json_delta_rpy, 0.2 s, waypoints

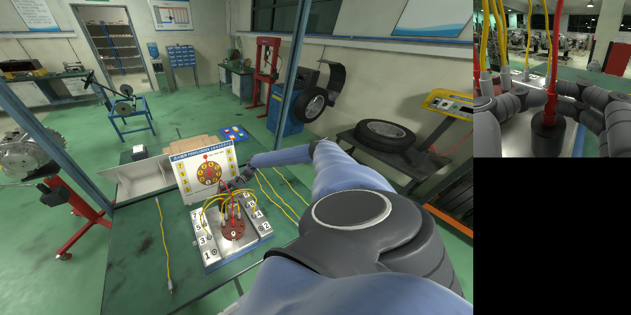R 605 -351 941, -15 98 -10, 99 16 2, 8, tips 0 -17 157, 15 13 159, -15 14 160. Base. Head -40 39. Camera 122 -65 1733, 59 -49 -64, -64 -77 0

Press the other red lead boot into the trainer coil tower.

{"arm": {"position": {"x": 0.5, "y": 0.5, "z": 1.4}, "rotation": {"roll": 0.0, "pitch": -0.1, "yaw": 0.1}, "grip": 0.15, "thumb": {"thumb_x": 0.0, "thumb_y": -8.0, "thumb_z": 2.0}, "index": {"index_x": 0.0, "index_y": 10.0, "index_z": 1.0}, "middle": {"middle_x": 0.0, "middle_y": 9.0, "middle_z": 1.0}}, "head": {"pan": 0.1, "tilt": 0.0}}
